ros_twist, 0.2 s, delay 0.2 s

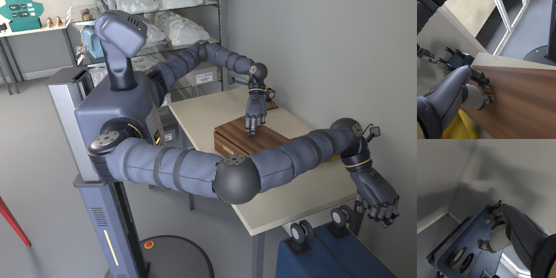R 700 -280 146, 0 0 -100, 60 -80 0, 30, tips 15 16 124, 15 78 126, 6 44 74, -10 40 66, -22 39 60. L 440 180 126, 0 -2 -100, 16 99 -2, 16, tips 15 -31 124, 23 -61 126, 6 -62 125, -10 -43 56, -22 -42 51. Base. Camera 352 -819 727, -7 84 -53, 100 4 -6

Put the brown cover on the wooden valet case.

right_twist: {linear: {x: 0.000, y: 0.000, z: 0.000}, angular: {x: 0.00, y: 0.00, z: 0.00}}
right_gripper: {position: 0.030}
right_thumb: {thumb_x: 0.000, thumb_y: 0.000, thumb_z: 0.000}
right_index: {index_x: 0.000, index_y: 0.000, index_z: 0.000}
right_middle: {middle_x: 0.000, middle_y: 0.000, middle_z: 0.000}
right_ring: {ring_x: 0.000, ring_y: 0.000, ring_z: 0.000}
right_little: {little_x: 0.000, little_y: 0.000, little_z: 0.000}
left_twist: {linear: {x: 0.001, y: 0.000, z: -0.007}, angular: {x: 0.00, y: 0.00, z: 0.00}}
left_gripper: {position: 0.001}
left_thumb: {thumb_x: 0.000, thumb_y: 0.000, thumb_z: 0.000}
left_index: {index_x: 0.000, index_y: 0.000, index_z: 0.000}
left_middle: {middle_x: 0.000, middle_y: 0.000, middle_z: 0.000}
left_ring: {ring_x: 0.000, ring_y: 0.000, ring_z: 0.000}
left_little: {little_x: 0.000, little_y: 0.000, little_z: 0.000}
cmd_vel: {linear: {x: 0.000, y: 0.000}, angular: {z: 0.00}}
